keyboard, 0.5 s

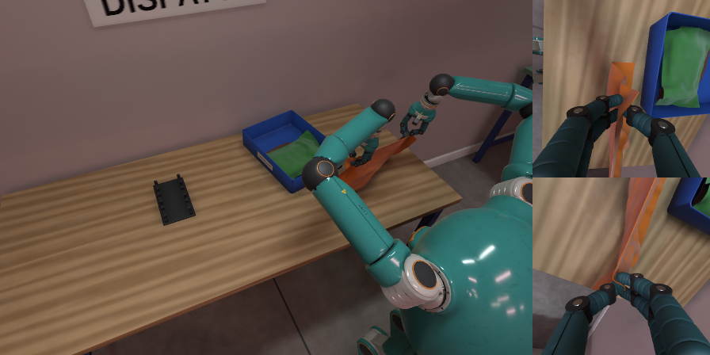R 553 783 993, -10 98 17, -83 -18 53, 0, tips 0 -4 145, 12 2 146, -12 3 147. L 318 780 837, -11 98 17, -55 -20 81, 0, tips 0 5 147, 12 -6 147, -12 -5 148. Base. Camera 977, 1 72 69, 100 -1 0

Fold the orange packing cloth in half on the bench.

R> d2 f2 s2 L> d2 f2 s3
